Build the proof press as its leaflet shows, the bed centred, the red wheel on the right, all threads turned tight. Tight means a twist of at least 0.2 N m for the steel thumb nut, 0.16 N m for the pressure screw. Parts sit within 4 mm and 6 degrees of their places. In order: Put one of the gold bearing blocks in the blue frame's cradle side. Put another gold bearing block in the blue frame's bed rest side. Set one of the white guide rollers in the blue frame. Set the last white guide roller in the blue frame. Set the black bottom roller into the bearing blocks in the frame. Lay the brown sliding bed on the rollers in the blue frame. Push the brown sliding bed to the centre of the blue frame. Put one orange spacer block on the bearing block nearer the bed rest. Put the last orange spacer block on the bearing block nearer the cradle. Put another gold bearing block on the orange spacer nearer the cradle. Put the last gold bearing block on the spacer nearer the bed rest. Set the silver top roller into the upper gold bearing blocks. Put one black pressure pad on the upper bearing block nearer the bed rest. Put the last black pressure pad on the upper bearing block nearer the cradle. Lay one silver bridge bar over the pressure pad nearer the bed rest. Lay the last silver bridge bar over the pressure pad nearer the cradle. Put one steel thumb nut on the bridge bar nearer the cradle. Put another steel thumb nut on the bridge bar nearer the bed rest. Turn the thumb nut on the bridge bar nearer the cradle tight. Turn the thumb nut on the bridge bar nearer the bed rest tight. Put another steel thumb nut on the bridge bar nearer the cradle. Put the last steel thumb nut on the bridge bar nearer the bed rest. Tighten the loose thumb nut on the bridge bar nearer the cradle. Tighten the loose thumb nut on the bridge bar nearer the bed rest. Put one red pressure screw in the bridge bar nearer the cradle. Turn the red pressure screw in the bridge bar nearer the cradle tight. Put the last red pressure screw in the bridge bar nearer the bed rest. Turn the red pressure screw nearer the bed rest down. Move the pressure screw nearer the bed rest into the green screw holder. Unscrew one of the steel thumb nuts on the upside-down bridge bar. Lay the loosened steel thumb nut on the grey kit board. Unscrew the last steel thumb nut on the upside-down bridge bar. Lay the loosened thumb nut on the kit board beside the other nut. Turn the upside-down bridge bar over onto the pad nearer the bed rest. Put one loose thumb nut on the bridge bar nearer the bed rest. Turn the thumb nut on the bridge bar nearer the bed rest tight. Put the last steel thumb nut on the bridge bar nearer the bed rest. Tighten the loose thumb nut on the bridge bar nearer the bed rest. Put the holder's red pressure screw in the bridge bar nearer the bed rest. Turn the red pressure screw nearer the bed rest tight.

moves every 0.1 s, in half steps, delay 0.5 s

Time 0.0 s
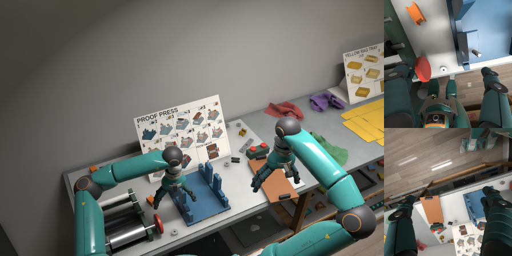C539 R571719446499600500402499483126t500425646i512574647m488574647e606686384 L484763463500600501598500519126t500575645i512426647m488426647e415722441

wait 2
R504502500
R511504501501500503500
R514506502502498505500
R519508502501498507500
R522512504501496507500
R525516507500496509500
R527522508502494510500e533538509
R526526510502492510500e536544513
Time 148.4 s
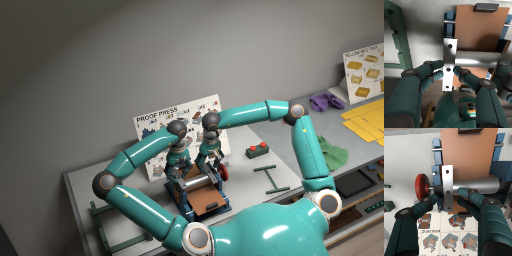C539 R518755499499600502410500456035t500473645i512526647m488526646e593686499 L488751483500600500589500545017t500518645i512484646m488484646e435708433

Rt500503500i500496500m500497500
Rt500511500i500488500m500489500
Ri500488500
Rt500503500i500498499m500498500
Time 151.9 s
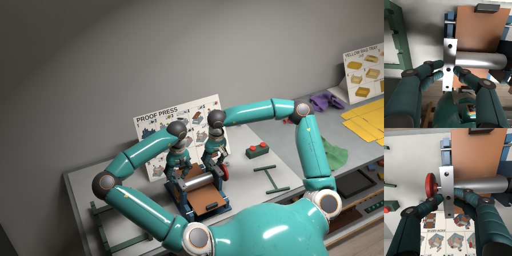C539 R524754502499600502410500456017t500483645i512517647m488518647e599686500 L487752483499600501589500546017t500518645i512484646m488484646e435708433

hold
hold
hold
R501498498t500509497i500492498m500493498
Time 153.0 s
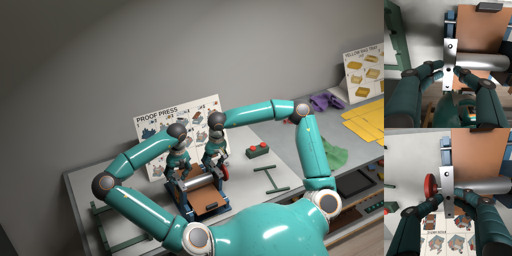C539 R524756502499600502410500456018t500483645i512518647m488518647e599687501 L487754483499600501589500546017t500519645i512485645m488484646e434709433

Rt500497500i500503500m500503500 Lt500503500i500497500m500496500
Rt500496500i500504500m500504500 L500500500t500504500i500496500m500496500
Rt500494500i500506500m500505500 Lt500505500i500494501m500494501
hold
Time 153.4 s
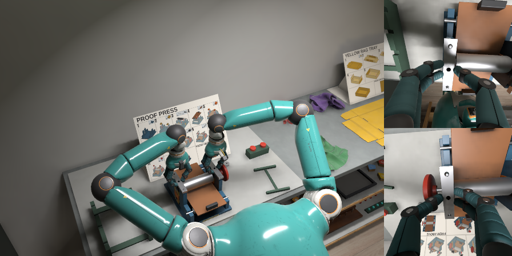C539 R524758502499600502410500456018t500483645i512518647m488518647e599687501 L487757483501600500589499546018t500519645i512484645m488484646e434710433

Ri500503499 Li500496501m500496501
Rt500498500 Lm500498500
R504484502 L500480500
R511452505499498502500 L500446500i500499500m500499500
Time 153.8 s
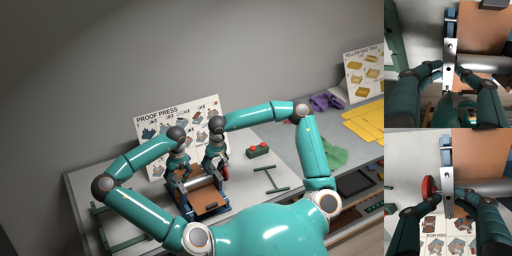C539 R524759502499600502410500456025t500479645i512521647m488521647e599687501 L487758483501600500588499547024t500522646i512481646m488481646e434710433

R535442514t500499500m500501499 L502430501t500501500i500498500m500498500e516470503
R570462529500498500500 L503436499499500502500
R596490541m500501500 L502456501
R602512546498498499500 L501482503
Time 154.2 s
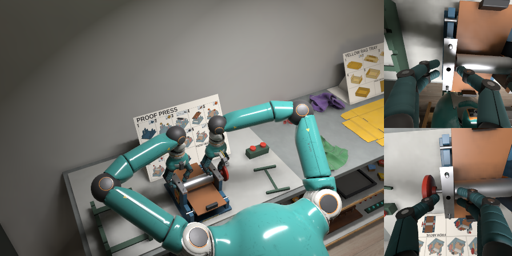C539 R524759502499600502410500456033t500475645i512525647m488525647e599687501 L487758483501600500588499547033t500526646i512476647m488476647e434710433

R600524545e595536518 L500496500
R599528543499498497500e593542513
R601528543e590538501
R601528543e588536493
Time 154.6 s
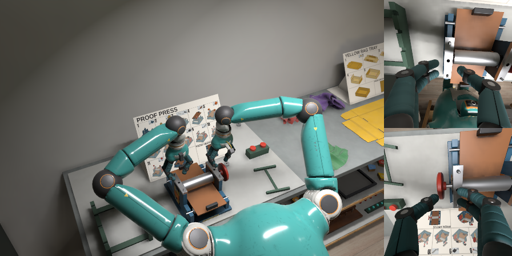C539 R532749505498600502411499455035t500474645i512526646m488525646e608685501 L487745483500600500588500547035t500527646i512475647m488474647e436705433

R599526543498498499500e584534487
R599528543
R599528544
R599528544
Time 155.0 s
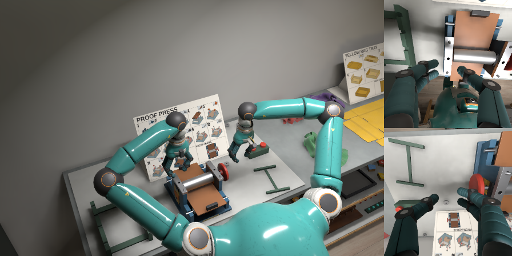C539 R558755516498600501411499454035t500473645i512526646m488526647e635694504 L487742483500600499588500547036t500527646i512474647m488474647e437705433

R596526541499498497500
R587524537
R566520529
R540512519
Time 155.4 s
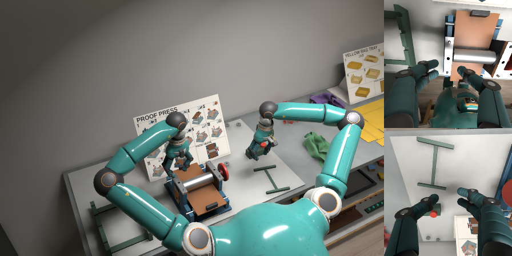C539 R577760525498600500412499453035t500473645i512526646m488526647e650700501 L487742483500600500588500547036t500527646i512474647m488474647e437704433

R518504509
R505500503
hold
R500500500
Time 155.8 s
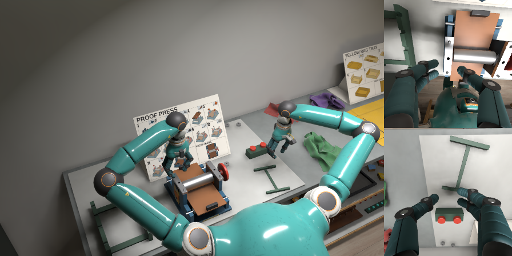C539 R599766534499600499412499452035t500473645i512526646m488526647e663709496 L487742483500600500588500547036t500527646i512474647m488474647e437704433

hold
B500499503
B500498511
B499495522
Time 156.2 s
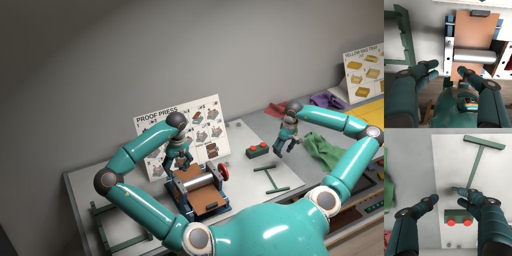C539 R604767536500600500412499452035t500473645i512526646m488526647e666711494 L487742483500600500588500547036t500527646i512474647m488474647e437704433

B498492533
B498490543
B498488553
B498487561
B498485567
B498484572
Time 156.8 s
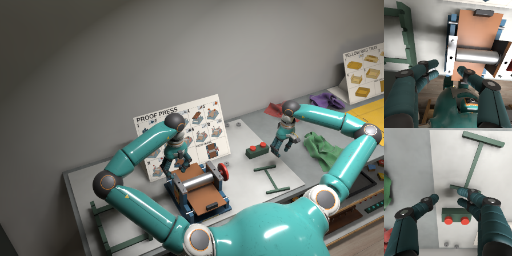C539 R601767538500600500414500449035t500473645i512526646m488526647e664711498 L485742481500600500587500550036t500527646i512474647m488474647e437704429

B498483576
B498483577
B497483576
B497483573
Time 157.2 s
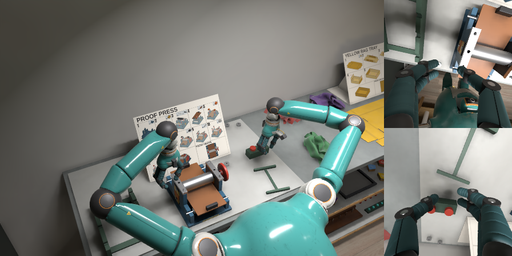C539 R584767543500600500423500436035t500473645i512526646m488526647e653710513 L479742468500600500578500563036t500527646i512474647m488474647e439704410

B498484569
B498486563
B498488556
B498489548
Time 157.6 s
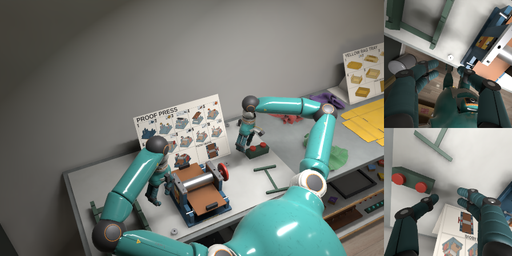C539 R558767545500600500440500420035t500473645i512526646m488526647e632710532 L473742449500600500561500579036t500527646i512474647m488474647e448704382

B499491539
B499494528
B499497516
hold
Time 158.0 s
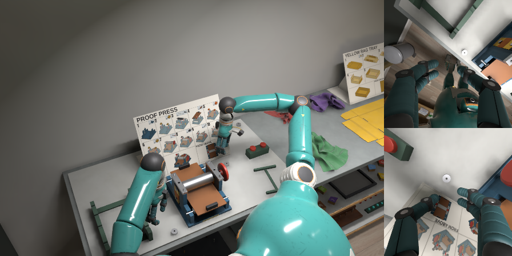C539 R535767542500600499458500409035t500473645i512526646m488526647e610710545 L472742430500600500543500590036t500527646i512474647m488474647e461704359

hold
hold
hold
hold
